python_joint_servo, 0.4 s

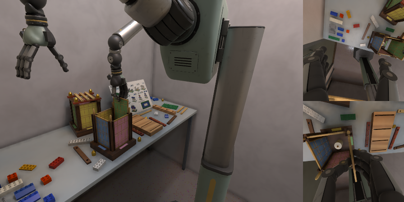R joints 107 8 -124 103 -61 12 -78, 461 -52 292, -4 -10 -99, -17 -98 11, 0, tips 0 -11 145, 23 5 146, 0 7 146, -23 8 146. L joints 140 46 -136 109 -73 29 -126, 503 313 497, 1 0 -100, 0 -100 0, 126, tips 0 76 145, 23 -74 147, 0 -74 147, -23 -74 147. Torso joints 914. Base. Camera -96 644 604, 42 -84 -34, -89 -46 4
right.servo_j([1.866, 0.137, -2.169, 1.801, -1.068, 0.209, -1.358])
right.gripper.move(0.000)
right.move_thumb(0.000, -0.011, 0.145)
right.move_index(0.023, 0.005, 0.146)
right.move_middle(0.000, 0.007, 0.146)
right.move_ring(-0.023, 0.008, 0.146)
left.servo_j([2.449, 0.797, -2.369, 1.901, -1.278, 0.498, -2.200])
left.gripper.move(0.126)
left.move_thumb(0.000, 0.076, 0.145)
left.move_index(0.023, -0.074, 0.147)
left.move_middle(0.000, -0.074, 0.147)
left.move_ring(-0.023, -0.074, 0.147)
torso.move(0.914)
base.move(0.000, 0.000, 0.000)

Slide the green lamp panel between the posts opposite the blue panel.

right.servo_j([1.760, 0.091, -2.245, 1.722, -0.993, 0.133, -1.377])
right.move_thumb(0.000, 0.001, 0.139)
right.move_index(0.023, -0.002, 0.143)
right.move_middle(0.000, 0.001, 0.144)
right.move_ring(-0.023, 0.002, 0.143)
left.servo_j([2.450, 0.797, -2.368, 1.900, -1.279, 0.500, -2.201])
